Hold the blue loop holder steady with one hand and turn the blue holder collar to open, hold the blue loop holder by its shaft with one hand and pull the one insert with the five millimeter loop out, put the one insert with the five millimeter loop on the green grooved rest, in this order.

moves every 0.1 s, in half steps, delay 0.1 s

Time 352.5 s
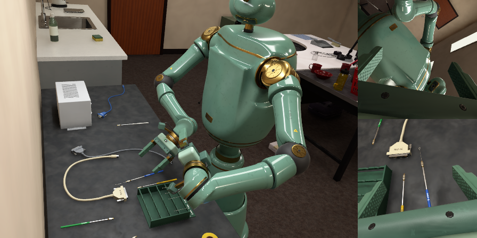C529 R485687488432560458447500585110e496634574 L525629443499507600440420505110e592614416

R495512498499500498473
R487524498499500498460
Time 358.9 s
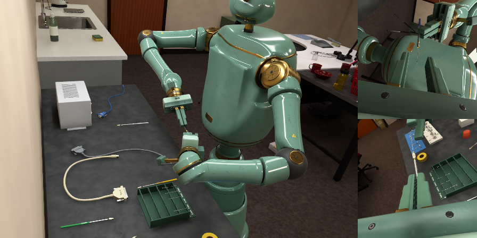C529 R517641491526542413404517479002e472591597 L524637465503522597505403522028e595621419

L495506544491512553500
L495508544491510550500
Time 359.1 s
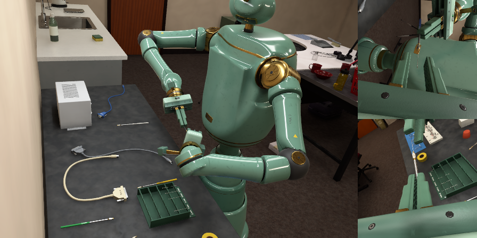C529 R517641491526542413404517479002e472591597 L524638470503527596525406525024e595622420

L494506540491510546496
L496504534494508540500
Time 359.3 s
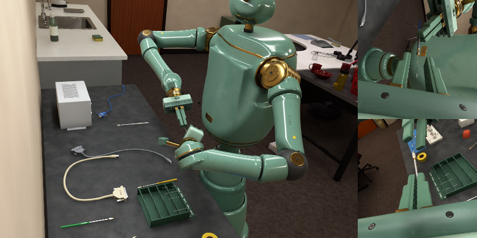C529 R517641491526542413404517479002e472591597 L523639474501530595542413527020e595623421

L495504528495506532500
L497502515496504518500
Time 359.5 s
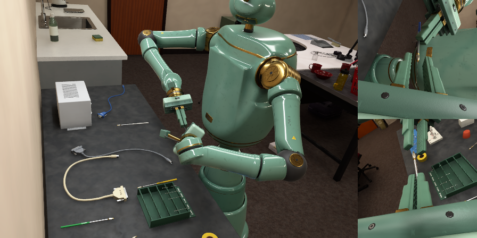C529 R517641491526542413404517479002e472591597 L523639477500532595555421527020e595624421

L498500505
hold
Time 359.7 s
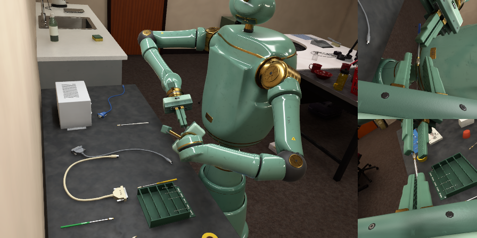C529 R517641491526542413404517479002e472591597 L522639479500533594559424527020e595624421

hold
L503498505500496500500
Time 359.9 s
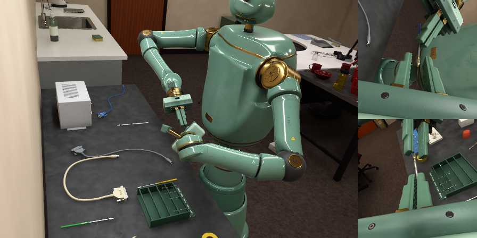C529 R517641491526542413404517479002e472591597 L522639479500533594559424527020e595624422

L503498510500494500500
L504500507500494500500
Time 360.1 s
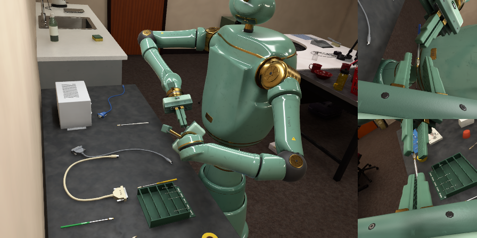C529 R517641491526542413404517479002e472591597 L522639480498533594558424528020e596625422

L502500504500498500480
hold
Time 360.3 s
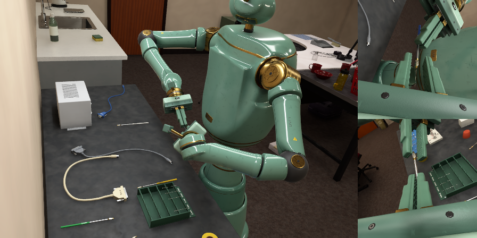C529 R517641491526542413404517479002e472591597 L523639480497533594558424529005e597625422

hold
hold
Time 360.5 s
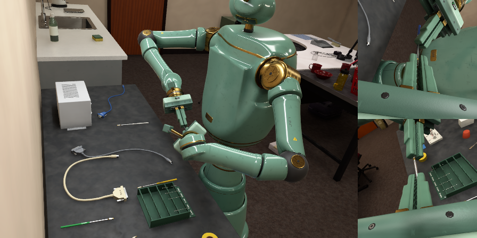C529 R517641491526542413404517479002e472591597 L522639480497533594558424529005e597625422

L501500502501500497500
L500500500502496483500
L500500500507492464500
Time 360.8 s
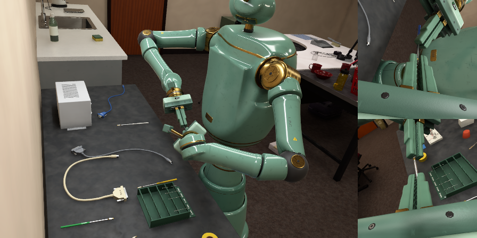C529 R517641491526542413404517479002e472591597 L523639480497533594557423529005e596625422

L500502500513488445500
L500502500514484430500
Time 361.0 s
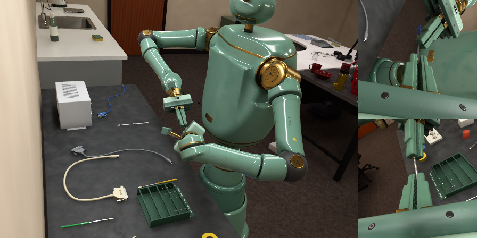C529 R517641491526543413404517479002e472591597 L522639480499530595543414528005e595625422

L500500500516482421500e493514508
R501498502497500499500 L500502500518482417500
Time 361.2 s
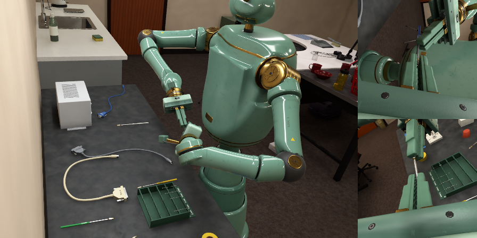C529 R517641491526543413404517479002e472591597 L522640480500525597517405525005e595626423

L501502502519482414500
L503502501519482414500
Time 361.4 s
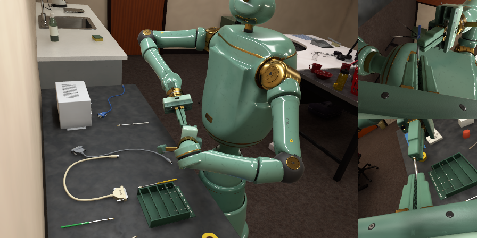C529 R517641491526542413404517479002e472591597 L522640480500518598486403518005e595628424

L502502499517482415500
L502502499516482413500
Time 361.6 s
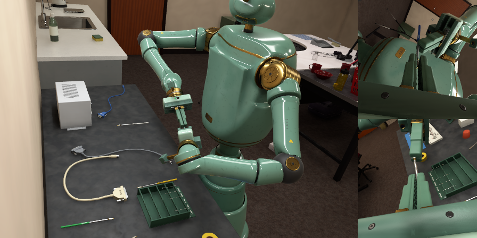C529 R517641491526542413404517479002e472591597 L522640480498512599455411510005e596628424

L503502501516482413500
L503502501517482415500
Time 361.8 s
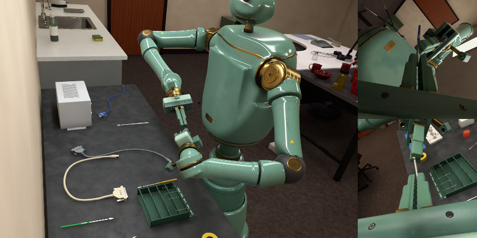C529 R517641491526542413404517479002e472591597 L523640480495507600430429501005e598628424

L504500500517482415500
L504500500519482414500
